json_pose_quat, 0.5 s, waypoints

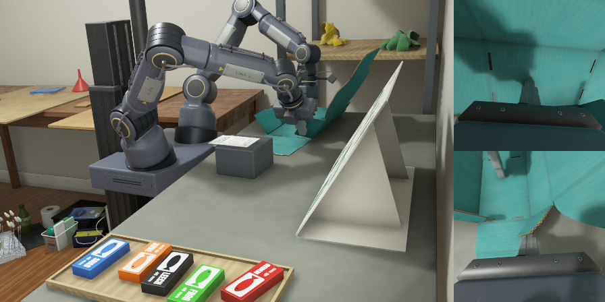R 523 -12 845, 4 57 -82, 100 -6 0, 0. L 463 197 815, 0 -17 -99, -6 -98 17, 0. Base. Camera 942 -1290 1237, -44 84 -31, 89 45 -6
{"right": {"position": [0.523, -0.012, 0.845], "rotation": [0.204, -0.695, -0.655, -0.218], "gripper": 0.000}, "left": {"position": [0.463, 0.197, 0.815], "rotation": [0.086, 0.996, -0.030, 0.000], "gripper": 0.000}, "base": [0.000, 0.000, 0.000]}

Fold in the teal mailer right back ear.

{"right": {"position": [0.508, 0.014, 0.858], "rotation": [0.205, -0.694, -0.654, -0.221]}, "left": {"position": [0.461, 0.197, 0.802], "rotation": [0.088, 0.996, -0.032, -0.004]}}
